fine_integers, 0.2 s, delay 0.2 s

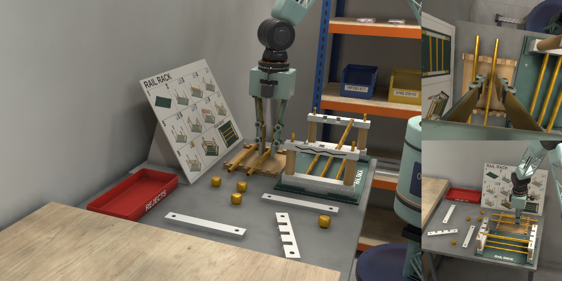R 591 -344 837, 0 0 -100, -36 93 0, 24. Base. Camera 1700 452 1316, -69 -65 -32, -69 72 3
59062,-34388,83716,5679,-30869,20,2389,0,0,0

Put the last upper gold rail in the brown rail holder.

57755,-30922,89278,5681,-30876,27,2793,-2,22,2
